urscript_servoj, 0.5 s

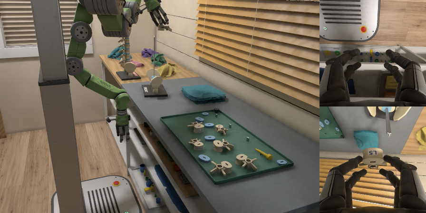R joints -61 53 37 34 86 148 76, 482 270 1163, 50 -16 -85, 7 99 -14, 47, tips 18 -31 147, 18 33 147, -18 24 146, -18 -23 146. L joints -4 -19 -11 87 162 66 76, 208 190 532, 0 0 -100, 0 100 0, 59, tips 18 38 146, 18 -38 147, -18 -38 147, -18 38 147. Torso joints 719. Base. Camera -92 -1198 1320, 33 86 -39, 94 -35 2
servoj([-1.0703, 0.9178, 0.6516, 0.5929, 1.4961, 2.5911, 1.3317]) # right
rq_move(159) # right
set_thumb([0.018, -0.031, 0.147]) # right
set_index([0.018, 0.033, 0.147]) # right
set_middle([-0.018, 0.024, 0.146]) # right
set_ring([-0.018, -0.023, 0.146]) # right
servoj([-0.0719, -0.3278, -0.1969, 1.5112, 2.8234, 1.1587, 1.3263]) # left
rq_move(135) # left
set_thumb([0.018, 0.038, 0.146]) # left
set_index([0.018, -0.038, 0.147]) # left
set_middle([-0.018, -0.038, 0.147]) # left
set_ring([-0.018, 0.038, 0.147]) # left
set_torso([0.719])
set_base([0.000, 0.000, 0.0000])

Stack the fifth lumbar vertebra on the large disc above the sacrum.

servoj([-1.1609, 0.9330, 0.5376, 0.7045, 1.4740, 2.5245, 1.6092]) # right
rq_move(190) # right
set_thumb([0.018, -0.023, 0.145]) # right
set_index([0.018, 0.019, 0.144]) # right
set_middle([-0.018, 0.021, 0.145]) # right
set_ring([-0.018, -0.019, 0.144]) # right
set_base([0.000, 0.000, 0.0001])
